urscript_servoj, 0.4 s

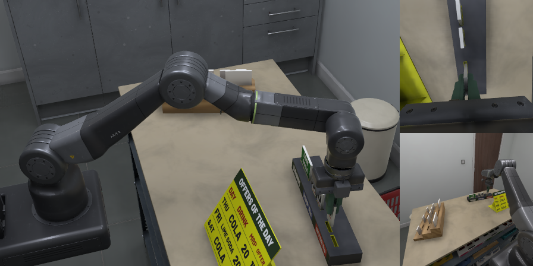R joints 21 64 33 0 84 -102, 706 -321 103, 0 0 -100, 99 -16 0, 5. Torso joints 453. Base. Camera 195 -1114 1047, 18 77 -62, 96 -26 -4
servoj([0.3692, 1.1140, 0.5678, -0.0018, 1.4579, -1.7811])
rq_move(243)
set_torso([0.453])
set_base([0.000, 0.000, 0.0000])

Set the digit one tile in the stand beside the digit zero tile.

servoj([0.3706, 1.1268, 0.5965, -0.0016, 1.4166, -1.7822])
rq_move(254)
set_base([0.000, 0.000, 0.0002])
